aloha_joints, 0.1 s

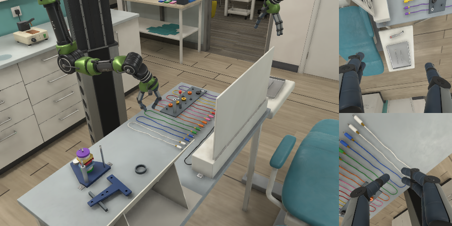R joints -32 1 103 22 -74 141, 430 37 158, -1 -6 -100, -33 -94 6, 24, tips 0 -21 145, 12 20 146, -12 20 146. L joints 50 81 3 -29 -112 -48, 472 758 395, -1 0 -100, -99 -10 1, 126, tips 0 75 145, 12 -74 147, -12 -74 147. Torso joints 826. Base. Camera 1492 -518 909, -71 44 -55, 55 83 -3
[0.867, 1.411, 0.047, -0.503, -1.960, -0.837, 1.00, 0.000, 0.075, 0.145, 0.012, -0.074, 0.147, -0.012, -0.074, 0.147, -0.557, 0.011, 1.794, 0.388, -1.293, 2.456, 0.19, 0.000, -0.021, 0.145, 0.012, 0.020, 0.146, -0.012, 0.020, 0.146, 0.826, 0.000, 0.000, 0.000]

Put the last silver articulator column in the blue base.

[0.867, 1.409, 0.051, -0.503, -1.962, -0.838, 1.00, 0.000, 0.075, 0.145, 0.012, -0.074, 0.147, -0.012, -0.074, 0.147, -0.734, 0.065, 1.728, 0.310, -1.216, 2.623, 0.19, 0.000, -0.021, 0.145, 0.012, 0.020, 0.146, -0.012, 0.020, 0.146, 0.826, 0.000, 0.000, 0.000]
